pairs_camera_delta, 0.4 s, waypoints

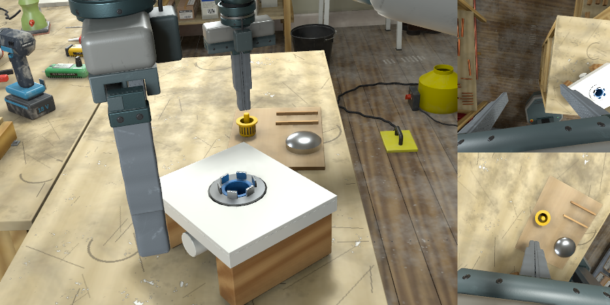R 30 -99 1174, 8 87 49, 98 -17 15, 0. L -72 35 521, 8 87 49, -18 -47 86, 128. Base. Camera 613, -8 -87 -50

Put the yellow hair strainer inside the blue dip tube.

R: position x=+6 y=-11 z=+70 rotation rx=+0.5 ry=+0.0 rz=-0.4 grip=+5 | L: position x=+0 y=+0 z=+0 rotation rx=+0.0 ry=+0.0 rz=+0.1 | base forward=-1 left=-1 turn_left=+0.0
